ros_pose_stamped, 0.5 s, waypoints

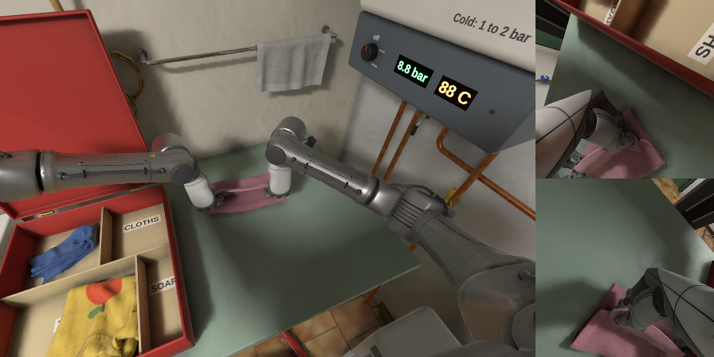R 663 -141 46, 60 19 -78, -80 8 -60, 0, tips 17 40 136, 26 52 135, 9 55 137, -11 52 131. L 661 55 45, 59 -30 -74, 80 16 58, 0, tips 17 -41 136, 25 -51 135, 9 -55 137, -11 -52 131. Base. Head -12 46. Camera 136 -16 646, 68 -14 -72, -20 -98 0
right_pose: {position: {x: 0.6630, y: -0.1414, z: 0.0457}, orientation: {x: -0.663, y: 0.671, z: -0.150, w: 0.297}}
right_gripper: {position: 0.0000}
right_thumb: {thumb_x: 0.0166, thumb_y: 0.0396, thumb_z: 0.1356}
right_index: {index_x: 0.0263, index_y: 0.0524, index_z: 0.1352}
right_middle: {middle_x: 0.0093, middle_y: 0.0548, middle_z: 0.1371}
right_ring: {ring_x: -0.0113, ring_y: 0.0518, ring_z: 0.1313}
left_pose: {position: {x: 0.6609, y: 0.0548, z: 0.0447}, orientation: {x: 0.641, y: 0.679, z: 0.100, w: 0.343}}
left_gripper: {position: 0.0000}
left_thumb: {thumb_x: 0.0168, thumb_y: -0.0407, thumb_z: 0.1358}
left_index: {index_x: 0.0253, index_y: -0.0505, index_z: 0.1345}
left_middle: {middle_x: 0.0092, middle_y: -0.0547, middle_z: 0.1370}
left_ring: {ring_x: -0.0110, ring_y: -0.0517, ring_z: 0.1310}
base: {forward: 0.0000, left: 0.0000, turn_left: 0.000}
head: {pan: -0.202, tilt: 0.801}

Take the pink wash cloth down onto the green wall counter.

right_pose: {position: {x: 0.6550, y: -0.1416, z: 0.0283}, orientation: {x: -0.665, y: 0.677, z: -0.136, w: 0.286}}
right_thumb: {thumb_x: 0.0214, thumb_y: 0.0760, thumb_z: 0.1193}
right_index: {index_x: 0.0193, index_y: 0.0344, index_z: 0.1271}
right_middle: {middle_x: 0.0059, middle_y: 0.0428, middle_z: 0.1310}
right_ring: {ring_x: -0.0113, ring_y: 0.0521, ring_z: 0.1317}
left_pose: {position: {x: 0.6531, y: 0.0551, z: 0.0287}, orientation: {x: 0.644, y: 0.685, z: 0.089, w: 0.329}}
left_gripper: {position: 0.0005}
left_thumb: {thumb_x: 0.0216, thumb_y: -0.0774, thumb_z: 0.1190}
left_index: {index_x: 0.0196, index_y: -0.0344, index_z: 0.1264}
left_middle: {middle_x: 0.0059, middle_y: -0.0421, middle_z: 0.1304}
left_ring: {ring_x: -0.0110, ring_y: -0.0514, ring_z: 0.1308}
base: {forward: -0.0002, left: 0.0001, turn_left: 0.000}
